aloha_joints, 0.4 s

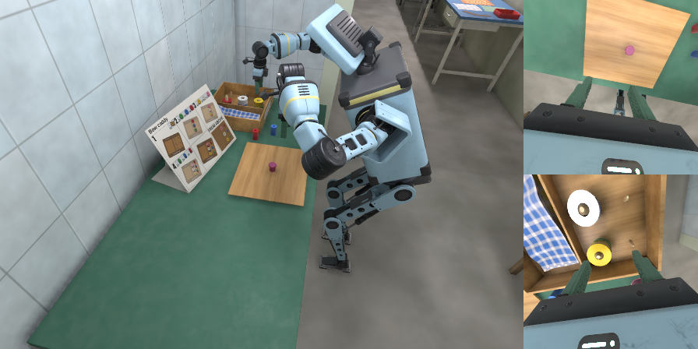R joints 133 40 -109 74 103 -83 33, 614 -302 122, 0 1 -100, -1 -100 -1, 74. L joints 140 62 -77 122 115 -111 66, 382 285 283, 0 1 -100, 1 -100 -1, 65. Torso joints 372. Base. Camera 282 1205 912, 14 -72 -68, -97 -22 3
[2.438, 1.079, -1.341, 2.124, 2.012, -1.930, 1.155, 0.59, 2.323, 0.691, -1.894, 1.297, 1.800, -1.452, 0.571, 0.68, 0.372, 0.000, 0.000, 0.000]

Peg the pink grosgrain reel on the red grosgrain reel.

[2.444, 1.077, -1.338, 2.121, 2.016, -1.935, 1.157, 0.59, 2.412, 0.922, -1.938, 1.652, 1.769, -1.450, 0.690, 0.72, 0.370, 0.000, 0.000, 0.000]
